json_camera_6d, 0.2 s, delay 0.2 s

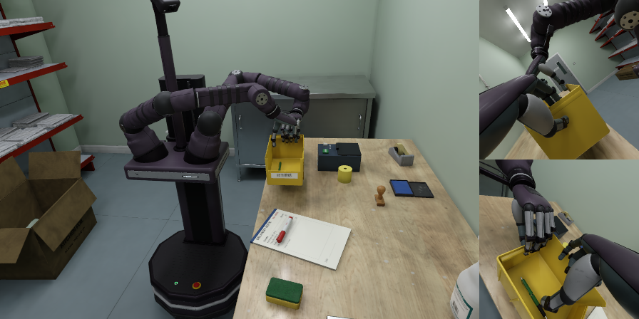R 195 -74 1358, 8 88 47, 97 -18 17, 54, tips 15 -7 140, 15 90 141, 7 35 80, -9 32 70, -22 32 63. L 210 -89 1452, -21 96 -19, 34 26 91, 2, tips 16 -32 139, 22 -53 141, 5 -45 141, -12 -45 136, -27 -56 120. Camera 774, -7 -89 -46
{"right": {"position": [0.195, -0.074, 1.358], "rotation": [-0.239, -0.442, 0.865, 0.967, -0.184, 0.173], "gripper": 0.054, "thumb": [0.015, -0.007, 0.140], "index": [0.015, 0.090, 0.141], "middle": [0.007, 0.035, 0.080], "ring": [-0.009, 0.032, 0.070], "little": [-0.022, 0.032, 0.063]}, "left": {"position": [0.210, -0.089, 1.452], "rotation": [-0.918, -0.127, 0.376, 0.336, 0.255, 0.907], "gripper": 0.002, "thumb": [0.016, -0.032, 0.139], "index": [0.022, -0.053, 0.141], "middle": [0.005, -0.045, 0.141], "ring": [-0.012, -0.045, 0.136], "little": [-0.027, -0.056, 0.120]}}

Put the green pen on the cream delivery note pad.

{"right": {"position": [0.201, 0.003, 1.389], "rotation": [-0.238, -0.436, 0.868, 0.967, -0.188, 0.171], "gripper": 0.055, "thumb": [0.015, -0.007, 0.140], "index": [0.015, 0.091, 0.141], "middle": [0.007, 0.035, 0.080], "ring": [-0.009, 0.032, 0.070], "little": [-0.022, 0.032, 0.063]}, "left": {"position": [0.210, -0.090, 1.451], "rotation": [-0.918, -0.124, 0.378, 0.336, 0.266, 0.904], "gripper": 0.000, "thumb": [0.014, -0.048, 0.134], "index": [0.021, -0.047, 0.139], "middle": [0.005, -0.036, 0.134], "ring": [-0.012, -0.041, 0.134], "little": [-0.027, -0.057, 0.121]}}
